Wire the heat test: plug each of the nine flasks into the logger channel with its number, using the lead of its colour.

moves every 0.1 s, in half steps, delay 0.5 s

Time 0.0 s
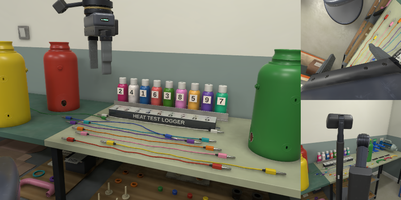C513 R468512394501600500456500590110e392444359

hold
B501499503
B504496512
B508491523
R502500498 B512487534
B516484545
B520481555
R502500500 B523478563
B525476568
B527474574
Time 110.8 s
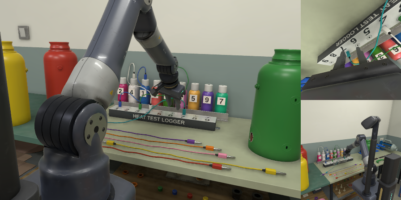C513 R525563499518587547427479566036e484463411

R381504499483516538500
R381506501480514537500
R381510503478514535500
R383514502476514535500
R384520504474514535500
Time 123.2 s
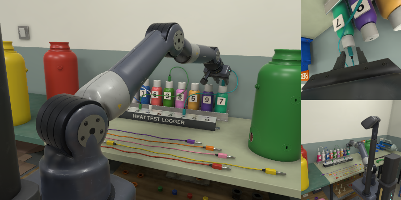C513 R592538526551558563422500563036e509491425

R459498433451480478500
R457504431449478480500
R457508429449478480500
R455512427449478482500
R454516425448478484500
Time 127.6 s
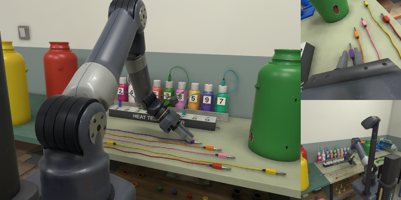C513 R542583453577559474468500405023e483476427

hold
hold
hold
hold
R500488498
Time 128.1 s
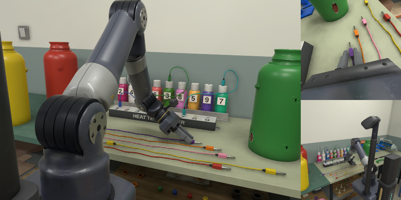C513 R542584453577559474468500405013e483477428

R502474500504502500500
R505458505516508502500
R509446511529516502500
R512448515539524505500
R512458519545528508500
R515462520548530510500
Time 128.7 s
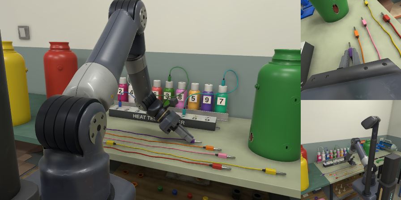C513 R542582453577559475468501405012e483476428

R517464524548532510500
R517468526548532512500
R518470530546532512500
R520472534546532512500
R521476536546532512500
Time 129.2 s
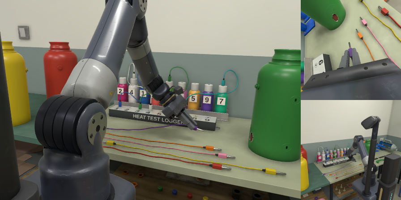C513 R545570457569570481450528418012e483467418

R523478537546532512500
R523480541546532512500
R524484543546532514500
R526488543544534517500
R526492547544534517500
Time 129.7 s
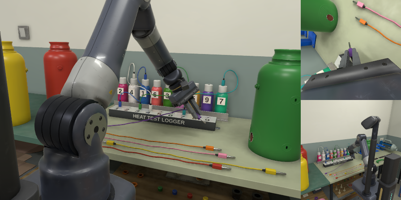C513 R550562465557582496425549455012e485462410

R526494549544534517500
R524498547543532519500
R526500545543534521500
R524504543541534519500
R521506542537532520500
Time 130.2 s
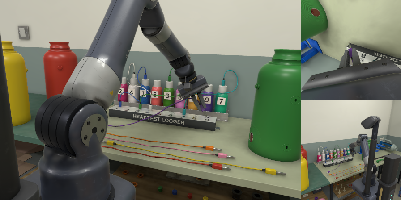C513 R557558477547587516412547503012e489462408

R519508536532528518500
R518510528526524517500
R515514526520518512500
R515514526515512508500
R510514517
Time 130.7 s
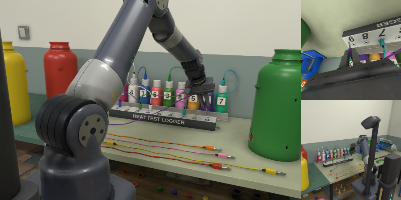C513 R564558490540584536413521545012e496467410

R507510509
R502504504502500500500
hold
hold
hold
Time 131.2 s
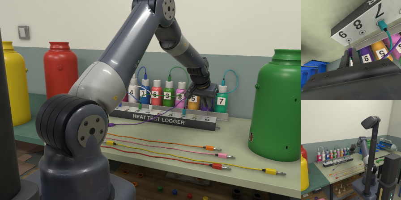C513 R568562498537581546422500562012e501473414

R500498498
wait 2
R500500496500500498500
R501504496
R501508496
R500512498
R500514498
R500514498
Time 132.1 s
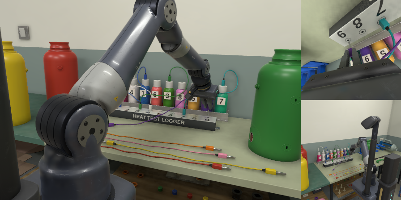C513 R569563499537581547422499562012e502474415

R500510496
hold
hold
hold
R498512496
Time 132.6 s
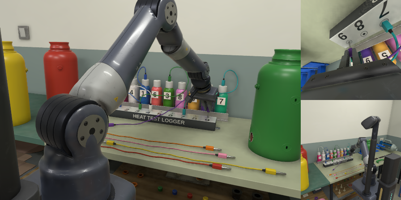C513 R569566499537580547422500562012e502475416

R497524494496500500500
R497526494
R497530494495500505500
R499534494
R499538494
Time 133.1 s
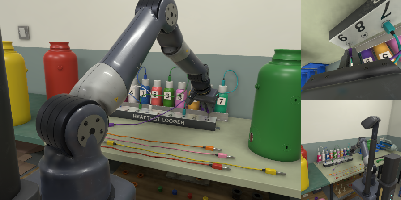C513 R570567499538580547422500562012e503476416

R500536496
R500540496
R500542496491500505500
R500538496
R500538496
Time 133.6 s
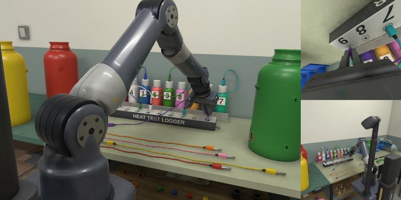C513 R569570499538579548422500562012e503477417

hold
hold
R500518496495500505500
R500508496496500502500
R500500496
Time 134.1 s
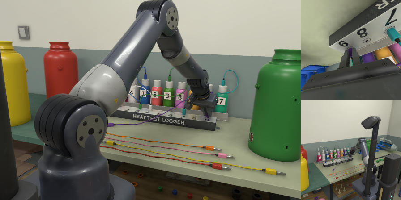C513 R569572499538580547422501562012e504478418

R500496498498500502500
R500494498
hold
hold
R500496498498502502524
R500498498
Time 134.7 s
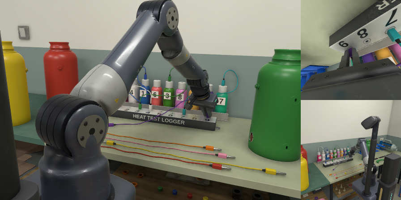C513 R569572499538580547422501562012e504478418

hold
R498500496
R493488489
R483478480
R466468472501504506500
R448462468500510516500
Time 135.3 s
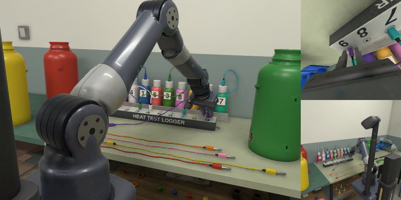C513 R570572499538580547422500563030e504478418

R428466471500520530500
R411474479497526543500
R394482487496526547500
R382486493492522547500
R376492495490518548500
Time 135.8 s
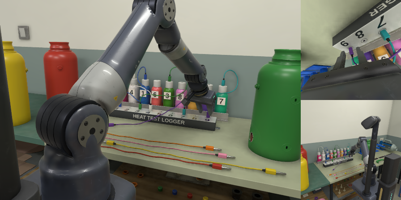C513 R564567494536581546424497564036e501473414

R371496500488516546500
R369502502485514544500
R369506502481512543500
R371510504479510541500
R372512506477508541500
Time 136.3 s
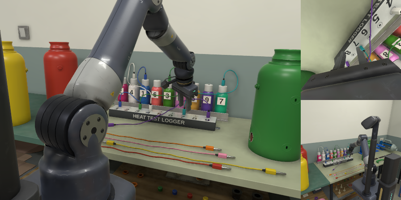C513 R537562490511592537445475579036e492464409

R372518508473506542500
R378522507471506540500
R384526506467506538500
R394528505466504534500
R408530505469504530500
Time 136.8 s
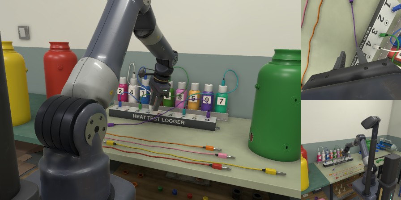C513 R502563492477595522467471590036e485464413

R428528503475502523500
R444528501482500516500
R456528500487496510500
R474520499495496505500
R484512498
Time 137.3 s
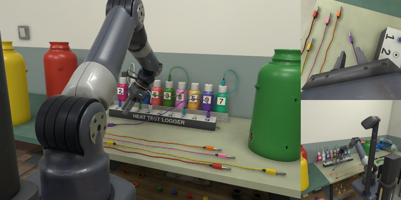C513 R471570494446584498479489597036e481474426

R494504499
R500500498500500500500
hold
hold
hold
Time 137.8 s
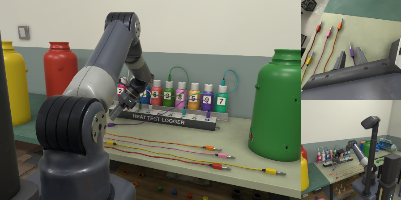C513 R459577495438577486478500598036e478484435

R501508496500498500487
R503520494500496500500
R503526494
R501526496
R502520498
R502512498
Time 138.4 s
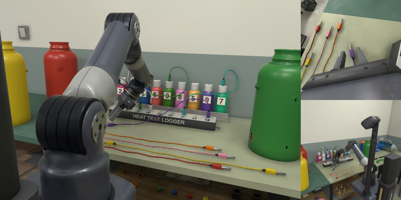C513 R458577495438577486478500598036e478485436

R500504498
R500500498
R500498498500500500477
hold
hold
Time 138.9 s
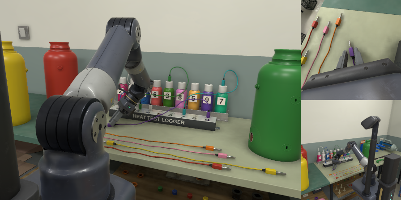C513 R459584494438577485476500597023e478488438

hold
hold
hold
R502490498
R502478500502500500500
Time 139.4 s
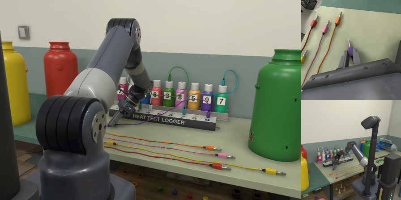C513 R459584494438577485476500597013e478489438

R510456501506502499500
R522438501510504497500
R540424499515504494500
R554418497519504492500
R572418495523506487500
R586424493524506483500
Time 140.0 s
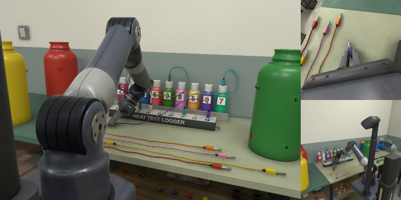C513 R459582494438577485476500597012e478487437

R596432492526506481500
R602438491526506479500
R608444491523506477500
R610450492521508477500
R614454494519508477500
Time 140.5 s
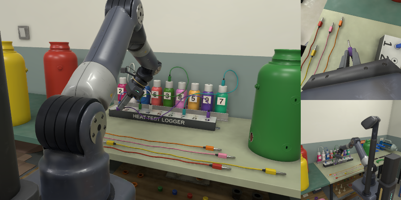C513 R471563494443582500480486597012e481473425

R616458496519506475500
R619462497519506473500
R619466499517506472500
R619468503514504470500
R620472507514502470500
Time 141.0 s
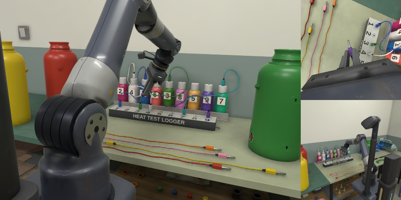C513 R499547492461589523482469593012e485462410

R622476511514500468500
R619478517512496464500
R614478526511492460500
R609482537511490458500
R595486549509486457500
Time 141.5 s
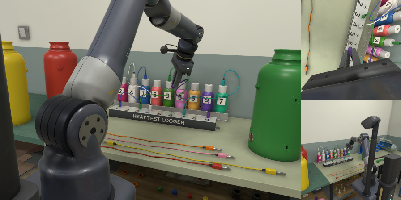C513 R531537492485591538477459588012e491461404

R578490559506480453500
R555492570504476453500
R534494578502474453500
R512498581500472454500
R498500579500470456500
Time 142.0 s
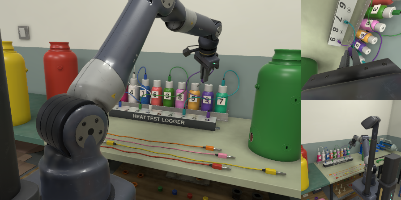C513 R563531498513586548459460582012e500467407

R491500570500476466500
R489500560501482474500
R492500547502488482500
R498500532505492489500
R500500520
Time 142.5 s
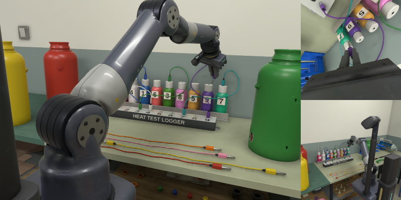C513 R578529516536574556429483568012e504478418

R501500512
R500498504502500500500
hold
hold
hold
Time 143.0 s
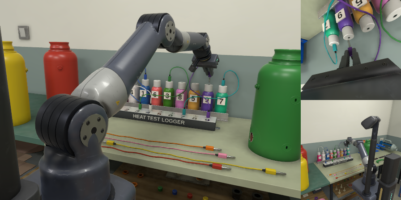C513 R576529531543565563417500556012e503486425

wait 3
R500502498500502498500
R500506496
R500510496
R501512496
R500514498
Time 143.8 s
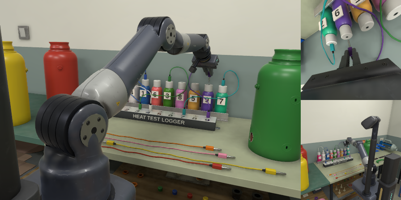C513 R577529533543564564417500556012e504488426

R500514498
R498512498
R500510498
hold
hold
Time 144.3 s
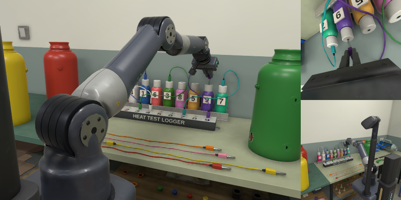C513 R577532533544564563418501557012e503488426

hold
hold
hold
R500494498
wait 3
R500512498
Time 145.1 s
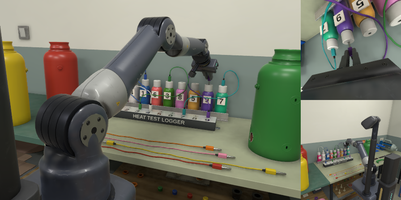C513 R577534533544564563418500557012e503488427

R500524498
R500526498498500500500
R502526498496500502500
R502526498
R501530496496500502500
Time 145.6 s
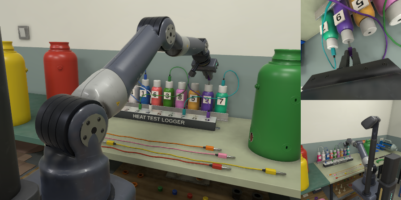C513 R577534533544564563418500557012e503488427

R500536498
R500534498
R500534498494500503500
R502538498493500505500
hold
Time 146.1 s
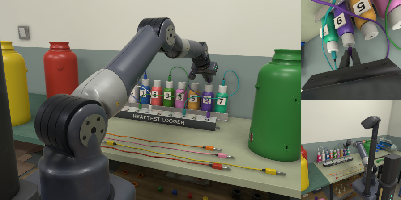C513 R577537533544563564417500556012e504489427

hold
hold
R502522498494500503500
R502508498498500502500
R502500498
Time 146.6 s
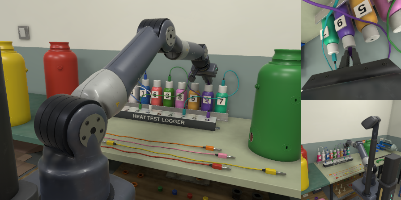C513 R577539533544563564417501556012e504489427

R502494498500502500500
hold
R502492498
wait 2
R502494498500500500524
R502496498
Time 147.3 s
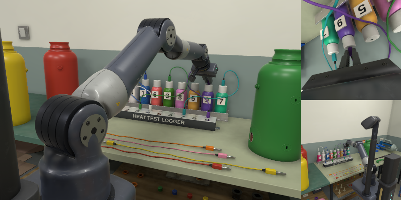C513 R577539533544563564418500557012e504489427

hold
R498500496
R493490489
R485478480500498498500
R479468460491494491500
R473464443480490484500
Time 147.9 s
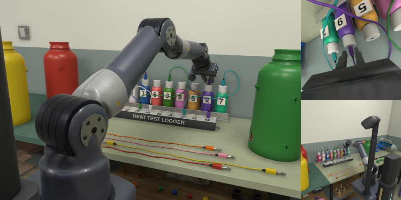C513 R577538533544563563418500557035e504489427

R473470433469486478500
R479482430460482471500
R485492425454480469500
R484496421454480469500
R484500417454480471500
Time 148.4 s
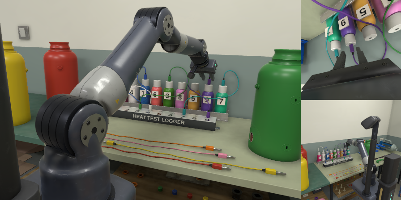C513 R574534527545564562416507554036e501482423

R483504413452480474500
R485512411451482476500
R485516409451482478500
R487520409451480480500
R487524411449480482500
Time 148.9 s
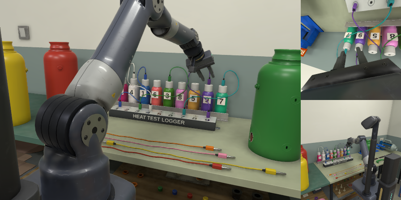C513 R568531507554571544416546529036e493468414

R487528413449480482500
R487532415448480484500
R488536419448480486500
R488540423448480486500
R489542429448480488500
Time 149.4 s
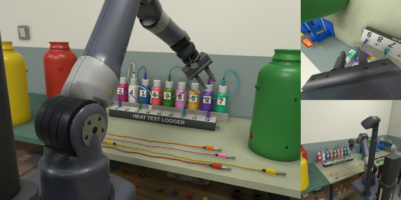C513 R564535483564574522427567487036e486460405

R490546433448478490500
R490552437449478492500
R491554441449478494500
R492556449449478496500
R492558453451478498500
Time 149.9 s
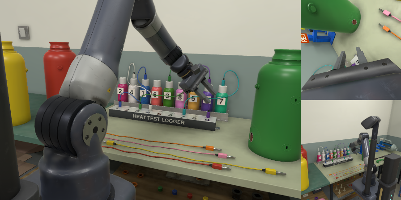C513 R561545461573569500444559442036e483457402

R493560459460484501500
R493560463468488502500
R494554470478494505500
R497546476485500506500
R498532484
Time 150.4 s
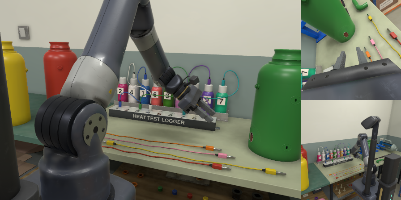C513 R558560446578560484463525411036e485460407

R499520492496500502500
R498508496
R500502498
hold
hold
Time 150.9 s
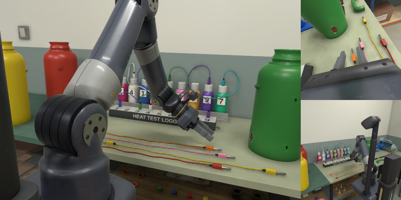C513 R557574438578558476469502405036e490468415

hold
hold
hold
R498500500
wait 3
R499512504500500500487
R497526508
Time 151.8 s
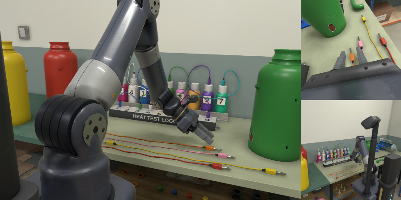C513 R557576438577558475469501405036e491469416

R497532506
R498528502
R500520500
R500512498
hold
hold
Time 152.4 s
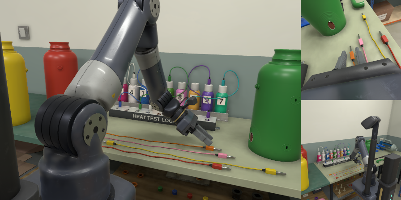C513 R556579439577558475469501405025e491471419

R500500498500500502477
hold
R502498498500500500500
hold
hold
